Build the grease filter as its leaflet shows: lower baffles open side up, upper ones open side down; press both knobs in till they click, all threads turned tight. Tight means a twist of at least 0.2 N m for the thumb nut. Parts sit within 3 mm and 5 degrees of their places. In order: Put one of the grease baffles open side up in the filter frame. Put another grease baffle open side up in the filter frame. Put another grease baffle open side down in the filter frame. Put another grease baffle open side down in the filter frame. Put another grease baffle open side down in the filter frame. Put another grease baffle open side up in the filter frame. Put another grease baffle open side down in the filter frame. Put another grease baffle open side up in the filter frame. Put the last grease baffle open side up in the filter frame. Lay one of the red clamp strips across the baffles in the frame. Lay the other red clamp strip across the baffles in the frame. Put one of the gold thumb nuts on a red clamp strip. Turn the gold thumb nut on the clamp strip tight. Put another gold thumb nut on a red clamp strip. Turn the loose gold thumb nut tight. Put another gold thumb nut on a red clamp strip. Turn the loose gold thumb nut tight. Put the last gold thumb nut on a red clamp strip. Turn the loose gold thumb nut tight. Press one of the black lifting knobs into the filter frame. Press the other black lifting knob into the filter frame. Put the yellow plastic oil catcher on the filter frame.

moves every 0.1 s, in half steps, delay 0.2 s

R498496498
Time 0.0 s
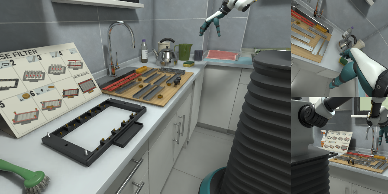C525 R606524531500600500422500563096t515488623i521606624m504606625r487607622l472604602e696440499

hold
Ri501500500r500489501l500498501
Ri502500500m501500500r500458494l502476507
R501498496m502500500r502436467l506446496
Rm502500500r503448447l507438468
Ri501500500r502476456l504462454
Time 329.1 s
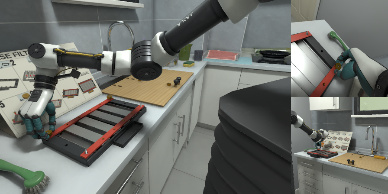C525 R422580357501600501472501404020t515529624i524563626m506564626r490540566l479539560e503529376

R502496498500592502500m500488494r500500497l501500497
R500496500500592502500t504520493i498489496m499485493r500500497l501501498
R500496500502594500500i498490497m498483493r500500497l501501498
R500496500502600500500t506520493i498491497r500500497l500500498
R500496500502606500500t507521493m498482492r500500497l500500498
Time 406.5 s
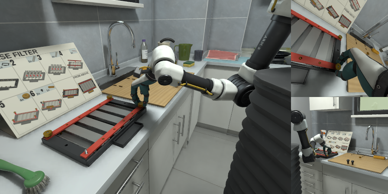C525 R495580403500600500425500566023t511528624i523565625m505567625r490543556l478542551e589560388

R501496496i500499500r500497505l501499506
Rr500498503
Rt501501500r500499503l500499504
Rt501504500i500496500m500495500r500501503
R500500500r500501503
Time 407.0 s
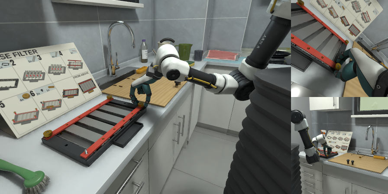C525 R496580403500600500411499546028t514525624i524568625m506568625r490539563l479539557e593559396

Rt500504500i500496500m500495500
R500500498t500504500i500495500m500501500l501500500
Ri500501500
Rt501512496i499494498m500493497r500500499l501500499
Rt503523492i498489496m500487495r500500497l501500497
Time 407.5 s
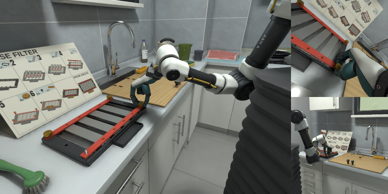C525 R495580403499600500411499546020t515529624i524564626m506565625r490540566l479539559e593559396

Rt502518494i498490497m500489496
Rt503520493i498489497m499489496r500500497l501500497
Rt503524491i498488496m499487495r500500497l501500497
Rt504528488i498486495m499486494
Rt505531486i498484494m499484493r500500497l500500498
Rt506534484i497483493m499482492r500501497l500500498
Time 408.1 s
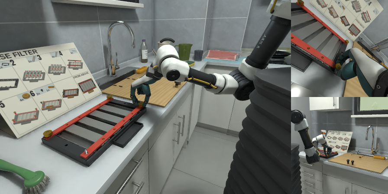C525 R496580403500600500411499546017t514531624i523562625m506563625r490540562l479539556e593559396

hold
Rr500501498l500501498
Rr500501498
hold
hold
Rr499501499l500501499
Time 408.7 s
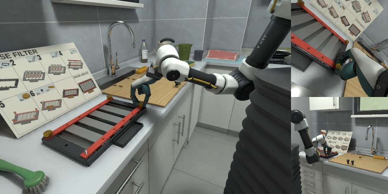C525 R496580403499600500411499546016t514532624i523562625m505563625r490541557l479540552e593559396

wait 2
R500496498500506500500r500502499l500501500
R500496498500512500500
R500496498500516500500
R502496500500518500500
R502496500500518500500
R500496498500516500500
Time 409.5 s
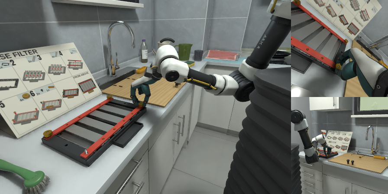C525 R495580403499600500414499551016t513532624i523562625m505563625r490543556l478542551e592559394

R500496498500516498500
R502496500500516498500
R502498500500518500500
R502496500502518500500
R502496500502518500500
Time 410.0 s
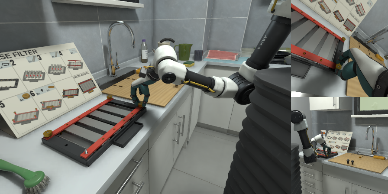C525 R495580403500600500421500562016t513532624i523562625m505564625r490543556l478542551e590560389

R502496500500516500500t509534484m500481491
R502496500500516500500
R502496500500516500500
R502496500500516500500
R502496500500518500500
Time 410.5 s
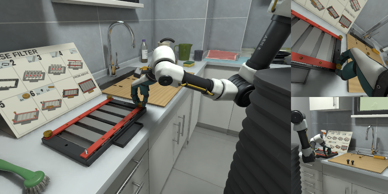C525 R495580403500600500430500571015t512532623i523561624m505563625r490543556l478542551e588560385

R502496500500518500500
R502496498500518500500
R502496498500516500500
R502496500502516500500t512534483
hold
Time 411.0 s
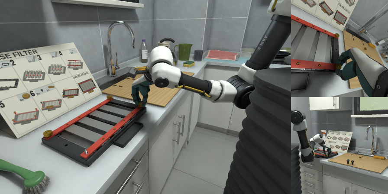C525 R495580403500600500440500580015t511532623i523561624m505563625r490543556l478542551e586560382

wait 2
Rt507518494i499492497m501491496
Rt500500501i500499500m500499500
Rt500498500i500502500m500502500
Rt500497500i499505500m499504500
Rt501497499i499505500m499505500
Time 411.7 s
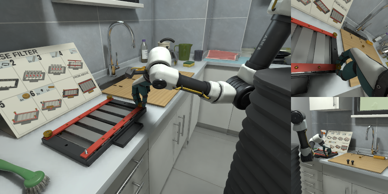C525 R495580403499600501446499584016t510531624i524561624m506563625r490543556l478542551e584560381

Rm500503500
Rt501497500i500501500r500499501l500500501
Rt503498501m501500500r500498504l500498504
Ri501501501r500499503l500499503
Rt503500501m501500500r500498506l501498505
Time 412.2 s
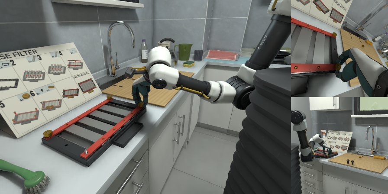C525 R495580403500600501446499584026t510527623i523567625m505568625r490543556l478542551e584560381

Rr500500504l501500503
Rt502500500r500500504l500500503
Rr500500502l500500502
Rt501498500i500502500m500502500r500500502
Rl501500501
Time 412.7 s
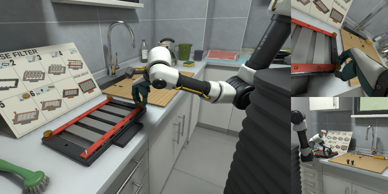C525 R495580403500600501446499584027t514526624i524568626m506568625r490541563l478540557e584560381

R502494498r500500502l501500501
R502476498r500499501
R502454502r500499501
R498442528500502500500l500499501
R498448558
R498466591500504500500
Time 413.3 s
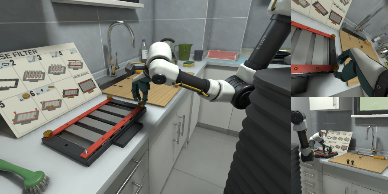C525 R495575404499600501446499584031t515524624i524570626m506570625r490540566l479540559e583560381

R497484609
R498494617500504500500
R498494617500504500500
R498494615500504500500
R497494615500504500500
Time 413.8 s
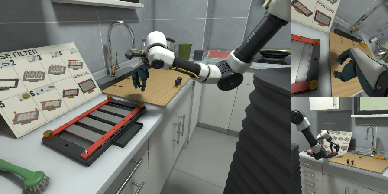C525 R494570427500600500448500586031t515524624i524570626m506570625r490540566l479539560e582553407

R496496617500504500500
R496496617500504500500
R498496619502504500500
R498496619502504500500
R498496617502504502500
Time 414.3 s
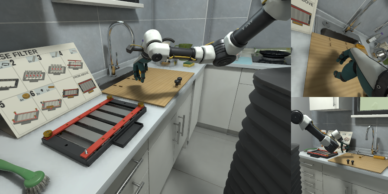C525 R493570455501600500451501587031t515524624i524570626m506570625r490540566l479539560e586535433

R496494617500504502500
R497496615500504502500
R497496609502504500500
R498498587
R500496563502502500500
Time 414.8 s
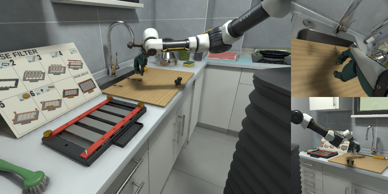C525 R493570484500600499454501589031t515524624i524570626m506570625r490540566l479539560e585523442

R500496530
R501496510
hold
hold
hold
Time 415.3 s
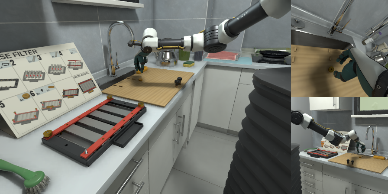C525 R492570495500600500455500589031t515524624i524570626m506570625r490540566l479539560e579522441

hold
hold
hold
R503494496
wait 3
R502520498t500499500i500501500m500501500
R505542497500502500500
R505558497
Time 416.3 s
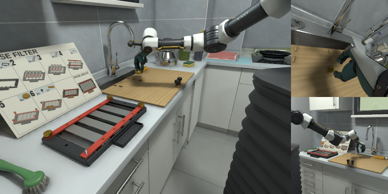C525 R492570495500600500455500589031t515524624i524570626m506570625r490540566l479539560e579522441

R502552498
R502544498
R503532496
R503516496
hold
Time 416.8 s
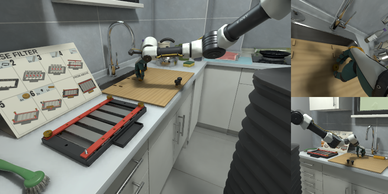C525 R492582495500600500456500590033t515523624i524571626m506571625r490540566l479539560e577528436

hold
hold
Rt500506500i500493500m500494500
Rt500512500i500487500m500488500
Rt500503500i500498500m500499500
Rt501508498i499496498m500496498r500500499l500501499
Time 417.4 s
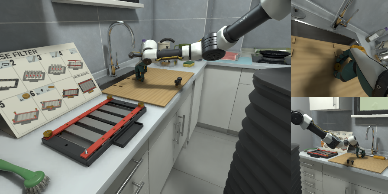C525 R492584495500600500456500590031t515524624i524570626m506570625r490540566l479539560e576529434

Rt501514496i498494497m500495497r500500497l501500497
Rt502518495i498490497m500491497
Ri499491498r500500497l501501497
Rr500500497l501501497
Rt501515495
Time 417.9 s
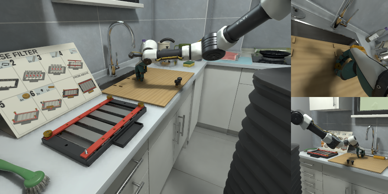C525 R492584495500600500456500590017t515531624i524564625m506564625r490540564l479539557e576529434

Rr500500497l500500498
Rr500500497l500500498
hold
R502484498t502515495r500501498l500501498
R502466498
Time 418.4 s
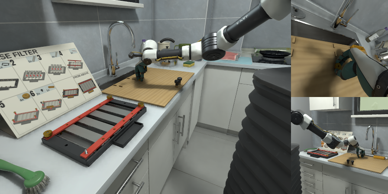C525 R492584495500600500456500590017t515532624i524563625m506564625r490540559l479540554e576529434

R501440494500498500500
R500420486500492500500r499501499l500501499
R497424463500482500500
R494454439500472500500
R493482418500464500500r500501499
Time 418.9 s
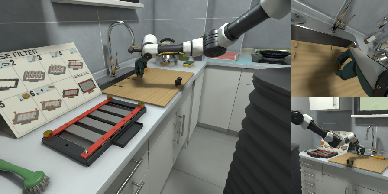C525 R492575494500600500454500589017t515532624i524563625m506564625r490541557l479541552e579525439

R492494412500460500500
R492496412498458500500
R490498412498458500500
R490496414498458500500
R490496412500458500500
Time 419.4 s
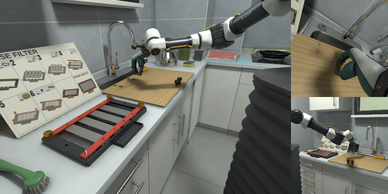C525 R490570476500600501431500573017t515532624i524563625m506564625r490542556l478542551e588519445

R490496412500458500500
R490498412500458500500
R490498414498458500500
R488496414498458500500
R489496416498458500500
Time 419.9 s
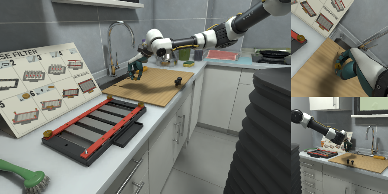C525 R488570456500600501411500545017t515532624i524563625m506564625r490542556l478542551e591519446

R491496418500458502500
R492496424500460500500
R494496426500460500500
R493496430500458500500
R496496437500458500500
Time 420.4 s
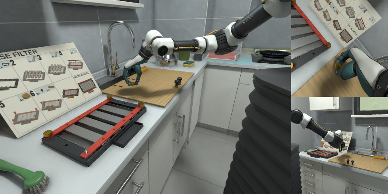C525 R485570437500600500401500512017t515532624i524563625m506564625r490542556l478542551e590526441

R496496441498458500500
R497496445498458500500
R499498449500458500500
R500496456500460500500
R502496458500460500500t503515496r500501499
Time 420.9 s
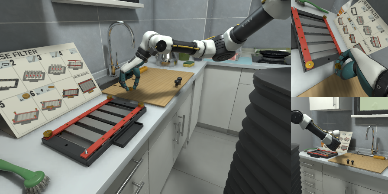C525 R484570422500600500403500478017t515532624i524563625m506564625r490542556l478542551e586531436

R501496462498460500500
R503498466500458500500
R502496468500458500500
R504496470500458500500
R504496468498458500500
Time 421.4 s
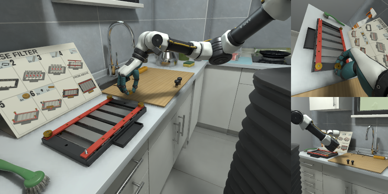C525 R484570413500600500416500446017t516532624i524563625m506563625r490543556l478542551e582534433

R504496468500460500500
R504496468500460500500
R504496468500460500500
R504496470500458500500
R502496470500458500500
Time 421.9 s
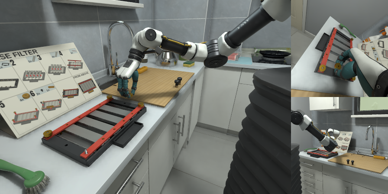C525 R484570406500600500438500421017t516532624i524563625m506563625r490543556l478542551e575536428

R504496470500460500500
R504496472500464500500
R505496478500472500500
R502496486500482500500
hold
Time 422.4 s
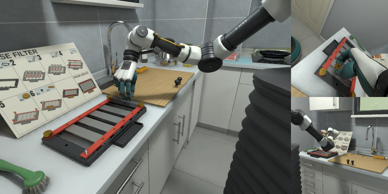C525 R485570399500600500468500405017t516532624i524563625m506563625r490543556l478542551e567538420

R503496496
hold
hold
Rt501515495 B501501501
B505505510
B512513527
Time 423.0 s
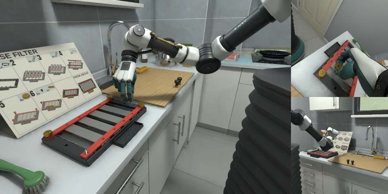C525 R485570397500600500476500403017t516532624i524563625m506563625r490543556l478542551e565538418

B519522545
B525530558
B528533562
B527532561
B523526552
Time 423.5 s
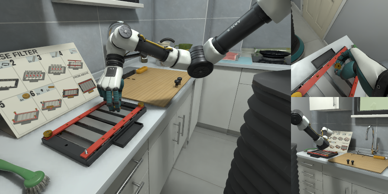C525 R473570373500600500487500401017t515532624i524563625m506563625r490543556l478542551e550539402

B516518537
B507508518
hold
hold
hold
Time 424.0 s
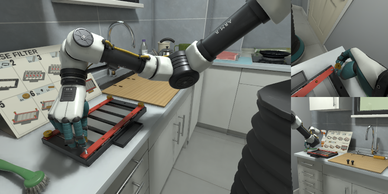C525 R459570335500600500503500400017t515532624i524563625m506563625r490543556l478542551e531538379

hold
hold
hold
hold
hold
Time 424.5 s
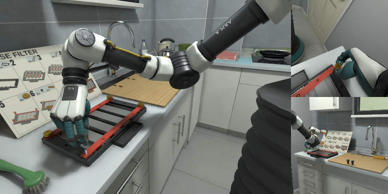C525 R459570337500600500503500400017t515532624i524563625m506563625r490543556l478542551e531538378

R502510502
R500522502
R500530502
R502524502
R504514501
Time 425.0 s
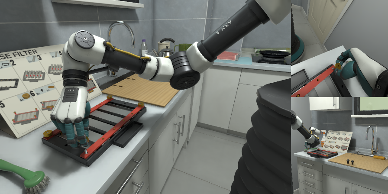C525 R459572337500600500503500400017t515532624i524563625m506563625r490543556l478542551e531539378

hold
hold
hold
R500504498502500500500
R498510498
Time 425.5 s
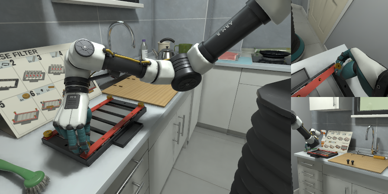C525 R459576337500600500503500400017t515532624i524563625m506563625r490543556l478542551e532540377

R499514496
R500512498502500502500
R502508498
hold
hold
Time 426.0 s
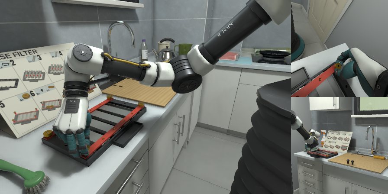C525 R459579337500600501503501400017t515532624i524563625m506563625r490543556l478542551e532541375

R502498498498516500500
R502498500498536500500
R502498500500568500500
R502498500500592500500
R502498498500610500500
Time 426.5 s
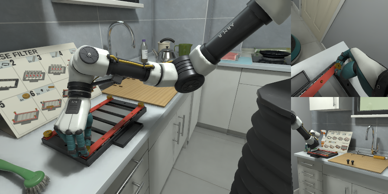C525 R459580337500600500488500401017t515531624i524563625m506563625r490543556l478542551e535541377

R502498498500616500500
R502498498500616502500
R500498498500616502500
R500498498502616502500
R500498498502618500500
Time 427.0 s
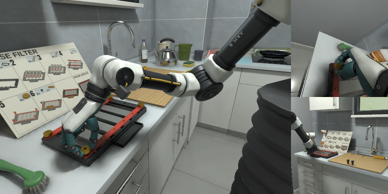C525 R459580337500600500415500447017t515531624i524563625m506563625r490543556l478542551e550550378

R500498498502622498500
R500498498502624498500
R500498498502626498500
R500498498504628501500
R500498498504626501500
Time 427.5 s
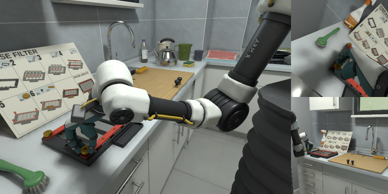C525 R459580337501600499409501540017t515531624i524563625m506562624r490543556l478542551e555559349

R500496498502628498500
R500496498502610498500
R500496500502568498500
R502496500
R504496501500506500500
